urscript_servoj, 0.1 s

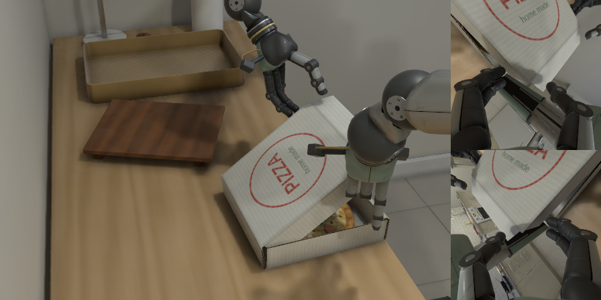R joints 110 48 -124 101 -52 53 -154, 445 -155 200, -43 57 -70, 40 -57 -72, 70, tips 0 -45 145, 23 43 147, 0 43 147, -23 103 129. L joints 107 51 -117 113 -42 40 -133, 422 95 201, -32 -64 -70, -29 -64 71, 70, tips 0 45 145, 23 -42 146, 0 -43 147, -23 -102 129. Torso joints 794. Base. Camera 840 849 791, -18 -81 -56, -97 22 -1
servoj([1.9229, 0.8297, -2.1561, 1.7635, -0.9085, 0.9285, -2.6928]) # right
rq_move(113) # right
set_thumb([0.000, -0.045, 0.145]) # right
set_index([0.023, 0.043, 0.147]) # right
set_middle([0.000, 0.043, 0.147]) # right
set_ring([-0.023, 0.103, 0.129]) # right
servoj([1.8590, 0.8974, -2.0479, 1.9797, -0.7349, 0.6939, -2.3145]) # left
rq_move(113) # left
set_thumb([0.000, 0.045, 0.145]) # left
set_index([0.023, -0.042, 0.146]) # left
set_middle([0.000, -0.043, 0.147]) # left
set_ring([-0.023, -0.102, 0.129]) # left
set_torso([0.794])
set_base([0.000, 0.000, 0.0000])

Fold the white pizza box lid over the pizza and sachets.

servoj([1.9418, 0.7897, -2.1592, 1.7791, -0.9168, 0.8613, -2.6965]) # right
servoj([1.8843, 0.8378, -2.0554, 1.9700, -0.7697, 0.6512, -2.3307]) # left
rq_move(112) # left
set_thumb([0.000, 0.046, 0.145]) # left
set_index([0.023, -0.043, 0.146]) # left
